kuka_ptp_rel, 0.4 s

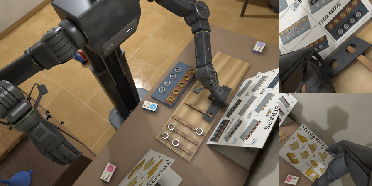R joints -67 66 95 135 89 -81 22, 330 -411 1195, 0 0 -100, 100 0 0, 81, tips 13 -10 103, 18 89 104, 3 90 105, -11 90 102, -24 88 86. L joints 39 37 -73 88 13 -56 72, 528 169 800, 0 0 -100, -100 -8 0, 26, tips 13 -14 90, 13 -67 91, 6 -37 57, -8 -34 51, -18 -33 46. Torso joints 819. Base. Camera 653 -321 1690, -46 28 -84, 72 67 -17

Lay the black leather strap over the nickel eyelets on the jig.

R: PTP_REL {A1 0.03, A2 -0.12, A3 0.03, A4 0.06, A5 0.05, A6 -0.02, A7 -0.06}
L: PTP_REL {A1 2.17, A2 2.42, A3 -0.51, A4 5.52, A5 2.23, A6 -3.77, A7 0.19}
L: GRIP(10.7)
L: SET_index({index_x 0.9, index_y 1.9, index_z -0.2})
L: SET_middle({middle_x 0.0, middle_y -0.2, middle_z -1.6})
L: SET_ring({ring_x 0.1, ring_y -0.8, ring_z -1.6})
L: SET_little({little_x -0.4, little_y -1.0, little_z -1.3})
